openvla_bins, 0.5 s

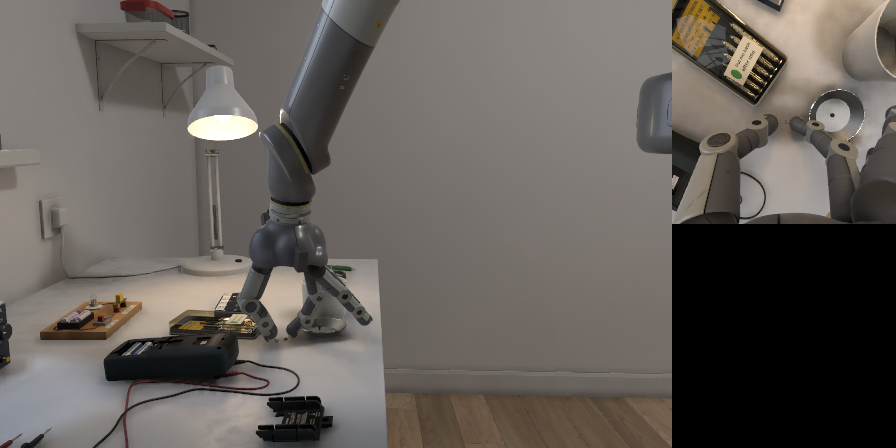R -82 155 907, -9 93 36, 92 -6 39, 14, tips 0 -20 176, 30 124 157, 0 18 178, -30 125 157. Camera 313, 0 -99 -15

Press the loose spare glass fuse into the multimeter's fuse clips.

128 131 129 128 128 128 24 128 128 128 128 128 128 128 128 128 128 128 128
